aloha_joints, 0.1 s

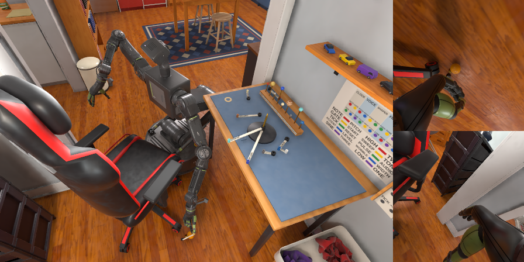R joints -1 120 8 136 83 -50 61, 380 -290 667, 0 0 -100, 100 0 0, 96, tips 15 -12 123, 21 106 124, 4 106 125, -13 107 122, -28 104 102. L joints 9 44 -25 42 35 -23 -117, 373 651 182, 51 77 -38, 3 42 90, 3, tips 16 -41 123, 25 -59 125, 6 -58 124, -10 -43 56, -22 -42 51. Torso joints 17. Base. Camera 648 992 1604, -45 -50 -74, -74 67 -1
[0.162, 0.766, -0.443, 0.728, 0.608, -0.401, -2.037, 0.03, 0.016, -0.041, 0.123, 0.025, -0.059, 0.125, 0.006, -0.058, 0.124, -0.010, -0.043, 0.056, -0.022, -0.042, 0.051, -0.011, 2.097, 0.143, 2.377, 1.453, -0.878, 1.066, 1.00, 0.015, -0.012, 0.123, 0.021, 0.106, 0.124, 0.004, 0.106, 0.125, -0.013, 0.107, 0.122, -0.028, 0.104, 0.102, 0.017, 0.000, 0.000, 0.000]

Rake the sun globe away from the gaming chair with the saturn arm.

[0.155, 0.759, -0.422, 0.731, 0.601, -0.404, -2.047, 0.00, 0.017, -0.061, 0.114, 0.022, -0.048, 0.121, 0.005, -0.048, 0.119, -0.010, -0.043, 0.056, -0.021, -0.042, 0.051, -0.011, 2.096, 0.143, 2.377, 1.452, -0.877, 1.066, 1.00, 0.015, -0.012, 0.123, 0.021, 0.106, 0.124, 0.004, 0.106, 0.125, -0.013, 0.107, 0.122, -0.028, 0.104, 0.102, 0.017, 0.000, 0.000, 0.000]
